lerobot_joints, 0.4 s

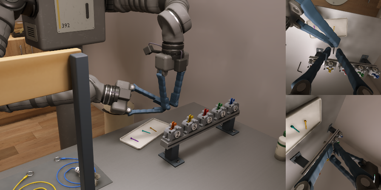R joints 33 36 -52 105 -133 25 -143, 603 -5 106, 59 77 -25, -40 55 73, 4. L joints 92 5 -98 59 -116 101 -163, 636 -6 128, 2 0 -100, 10 100 0, 18. Camera 1105 -600 477, -65 65 -39, 70 71 3
{"right_j1.pos": 33.3, "right_j2.pos": 36.2, "right_j3.pos": -51.7, "right_j4.pos": 104.8, "right_j5.pos": -132.8, "right_j6.pos": 25.3, "right_j7.pos": -143.1, "right_grip.pos": 3, "left_j1.pos": 92.3, "left_j2.pos": 4.9, "left_j3.pos": -98.0, "left_j4.pos": 58.7, "left_j5.pos": -116.2, "left_j6.pos": 100.9, "left_j7.pos": -163.3, "left_grip.pos": 14}

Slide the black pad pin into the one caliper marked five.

{"right_j1.pos": 33.9, "right_j2.pos": 36.2, "right_j3.pos": -51.9, "right_j4.pos": 104.5, "right_j5.pos": -132.1, "right_j6.pos": 25.9, "right_j7.pos": -143.0, "right_grip.pos": 0, "left_j1.pos": 93.0, "left_j2.pos": 6.2, "left_j3.pos": -97.4, "left_j4.pos": 61.7, "left_j5.pos": -117.6, "left_j6.pos": 98.9, "left_j7.pos": -160.5, "left_grip.pos": 15}
